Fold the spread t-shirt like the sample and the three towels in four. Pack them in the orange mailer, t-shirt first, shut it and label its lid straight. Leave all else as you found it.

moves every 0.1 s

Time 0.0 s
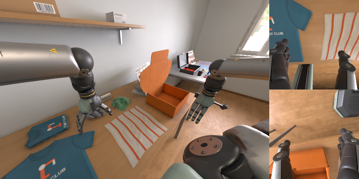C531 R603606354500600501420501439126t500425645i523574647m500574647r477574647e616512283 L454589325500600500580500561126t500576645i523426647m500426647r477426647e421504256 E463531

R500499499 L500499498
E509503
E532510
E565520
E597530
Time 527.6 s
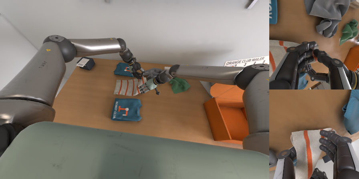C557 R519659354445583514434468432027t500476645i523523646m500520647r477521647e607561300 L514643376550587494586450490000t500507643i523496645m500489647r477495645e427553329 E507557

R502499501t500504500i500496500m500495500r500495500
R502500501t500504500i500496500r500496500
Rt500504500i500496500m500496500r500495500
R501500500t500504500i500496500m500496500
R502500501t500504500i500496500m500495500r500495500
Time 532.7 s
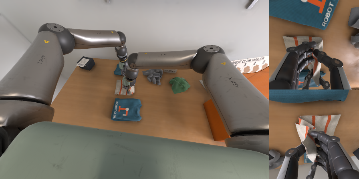C557 R487648355484595527401484497000t500490646i523500645m500506649r477498646e564554316 L485645381512599498599488502000t500506643i523496645m500489647r477495645e431544330 E507557

R484508499500501498500 L484509500501500502500
R484508499500500498500 L485510500
R485509499500500498500 L485511500500500501500
R486510499 L485512500
R487510499500500499500 L487513500501500501500
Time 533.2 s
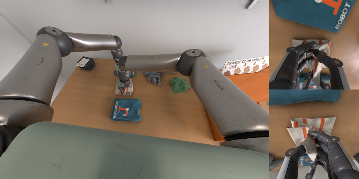C557 R478653355488595527401488499000t500490646i523500645m500506649r477499646e552558315 L476651382510600498600490502000t500506643i523496645m500489647r477495645e428546329 E507557

R488510499500499499500 L488513499
R489510498500499499500 L488513499
R490510498 L490513499500500501500
R492509498e488505497 L492512499
R495508498e490503498 L495510499
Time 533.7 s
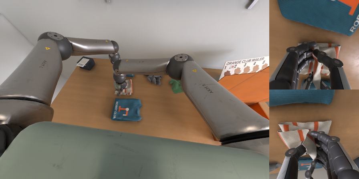C557 R472659356490596527401490498000t500490646i523500645m500506649r477499646e544561314 L470659382508600498600492502000t500506643i523496645m500489647r477495645e426550329 E507557

R497506498 L497507499
L499503499
L500500499
hold
hold
R501498498 L502497499
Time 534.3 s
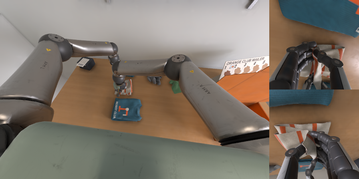C557 R471660356490596527401490498000t500490646i523500645m500506649r477499646e542561313 L469661382508600498600492502000t500506643i523496645m500489648r477495645e425551329 E507557

R502496498 L504494500
R503494498 L505492500501500501500
R505493497 L506492499501500502500
R506494497 L508494499501500502500
R506496498 L509495500500500502500
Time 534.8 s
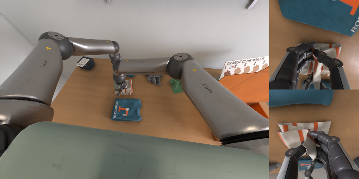C557 R472658355490596527401490498000t500490646i523500645m500506649r477499646e544560314 L471658382506600499600494502000t500506643i523496645m500489648r477495645e427550329 E507557

R507498498 L509497500500500503500
R508500498 L509499499501500503500
R508501498 L509501499501500503500
R508502498 L509502499501500503500
R507502498 L508502499
